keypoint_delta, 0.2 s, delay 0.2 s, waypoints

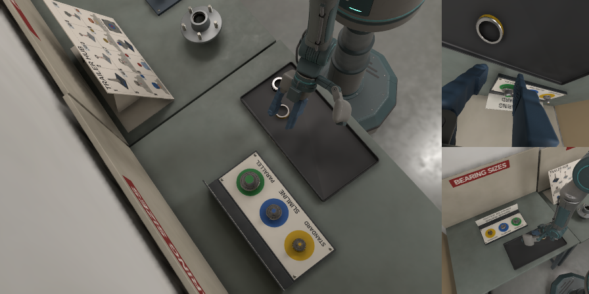R 37 1168 438, -30 81 -51, 74 -14 -66, 51. Camera 1254, -13 94 30, 99 14 0

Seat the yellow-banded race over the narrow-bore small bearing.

R501510535497501507493502503
